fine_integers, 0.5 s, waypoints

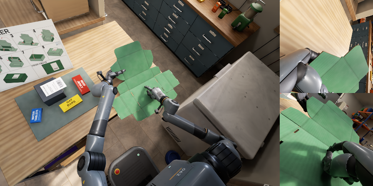R 483 -336 790, 31 -3 -95, 94 -14 31, 0, tips 35 78 94, 30 114 119, 6 40 65, -13 37 59. L 702 -212 906, 3 -100 3, -70 0 71, 61, tips 17 -9 124, 27 -86 124, 6 -85 125, -16 -85 121. Base. Camera 310 90 1645, 23 -38 -89, -57 -80 20
48307,-33587,78950,21915,18881,3152,0,3499,7774,9404,2997,11415,11865,560,4012,6460,-1302,3748,5911,70235,-21201,90600,14693,-5725,6376,6071,1677,-852,12356,2715,-8613,12450,560,-8533,12476,-1604,-8547,12089,0,0,0

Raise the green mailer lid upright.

50740,-33448,78130,22118,19055,2789,0,3494,7770,9400,2875,10319,12276,560,4005,6533,-1268,3731,5963,70364,-21264,90530,14751,-5795,6346,5953,1689,-884,12356,2715,-8213,12550,560,-8537,12471,-1631,-8541,12089,1,0,3
